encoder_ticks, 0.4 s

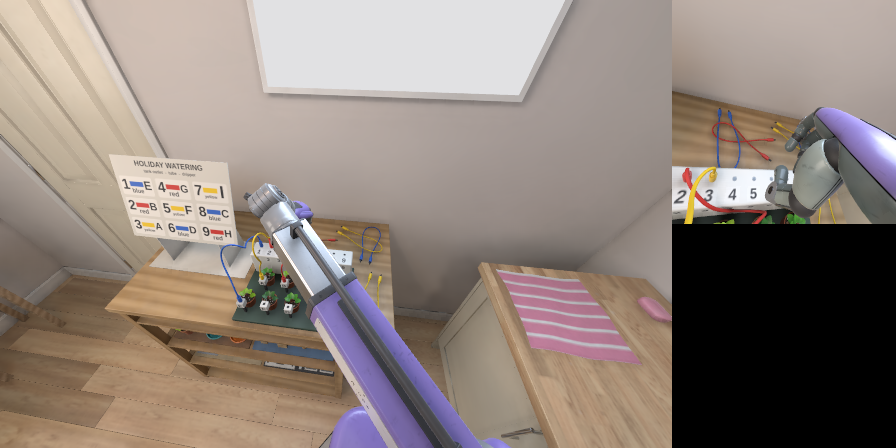R joints -55 106 129 -33 -83 72, 512 499 1173, 7 17 -98, 96 -28 2, 7, tips 17 30 104, 18 66 105, 7 37 87, -9 31 78, -18 32 70. Torso joints 700. Base. Head 18 43. Camera 34 199 1686, 70 23 -68, 31 -95 0
1423,3252,129,1675,1100,2866,7,17,30,104,18,66,105,7,37,87,-9,31,78,-18,32,70,700,0,0,2048,2257,2533

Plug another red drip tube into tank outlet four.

1477,3204,182,1626,1101,2672,7,17,30,104,17,66,104,6,36,86,-9,31,78,-18,32,71,700,0,0,2048,2257,2533
